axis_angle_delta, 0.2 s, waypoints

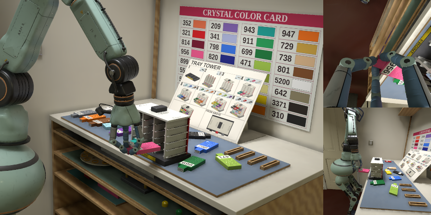R 214 -311 77, 10 -1 -99, 99 -9 10, 14, tips 0 -9 142, 17 5 145, -17 5 145. Base. Camera -471 -1240 527, 64 73 -26, 76 -65 5

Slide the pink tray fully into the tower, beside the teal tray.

position: 0.3 3.9 -1.2; rotation: -0.06 -0.09 0.99 9.1; gripper: 0.0; thumb: 0.0 0.9 -0.5; index: -2.5 -0.8 -1.5; middle: 2.6 -0.8 -1.6
